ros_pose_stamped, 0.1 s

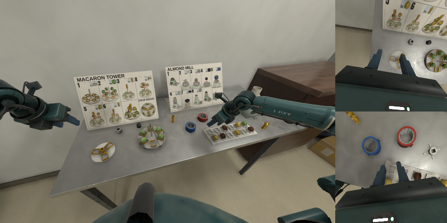R 494 -317 76, 37 22 -90, 53 -84 2, 30. L 478 315 192, 47 0 -88, 0 -100 0, 49. Base. Camera 114 -14 502, 76 -13 -63, -17 -99 0
right_pose: {position: {x: 0.4938, y: -0.3172, z: 0.0760}, orientation: {x: -0.937, y: -0.273, z: -0.212, w: 0.053}}
right_gripper: {position: 0.0299}
left_pose: {position: {x: 0.4780, y: 0.3149, z: 0.1925}, orientation: {x: 0.971, y: 0.000, z: 0.241, w: 0.001}}
left_gripper: {position: 0.0492}
base: {forward: 0.0000, left: 0.0000, turn_left: 0.000}

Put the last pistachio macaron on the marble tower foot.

right_pose: {position: {x: 0.4963, y: -0.3742, z: 0.0749}, orientation: {x: -0.951, y: -0.220, z: -0.214, w: 0.042}}
left_pose: {position: {x: 0.4778, y: 0.3148, z: 0.1926}, orientation: {x: 0.971, y: 0.000, z: 0.241, w: 0.001}}
